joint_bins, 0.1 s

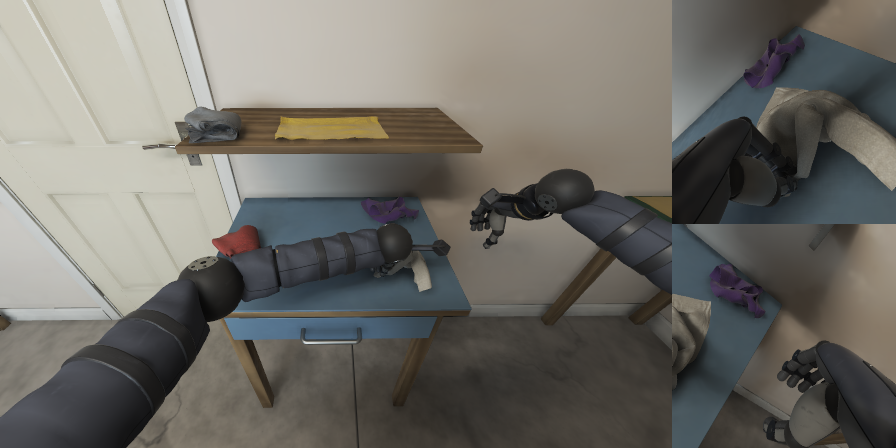R joints 68 62 -60 96 -119 67 -147, 617 -356 921, 5 0 -100, 100 0 5, 45, tips 15 17 124, 21 77 126, 4 77 125, -13 77 122, -28 79 109. L joints 73 -3 -85 71 35 -78 75, 602 -126 816, 4 0 -100, -100 5 -4, 0, tips 14 -37 125, 22 -49 125, 4 -48 125, -13 -47 122, -28 -49 109. Torso joints 606. Base. Head 0 38. Camera 136 0 1330, 79 0 -62, 0 -100 0

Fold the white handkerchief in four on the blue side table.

128 128 128 128 128 128 128 119 128 128 128 128 128 128 128 128 128 128 128 128 128 128 128 128 128 128 128 128 127 128 0 128 128 128 128 128 128 128 128 128 128 128 128 128 128 128 128 128 128 128 128 128
